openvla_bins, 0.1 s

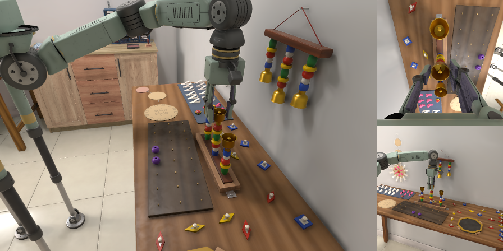R 83 -35 605, -2 84 55, -98 9 -17, 42. Base. Camera 468, 1 -84 -54

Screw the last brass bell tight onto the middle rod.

128 128 128 129 90 102 89 128 128 128
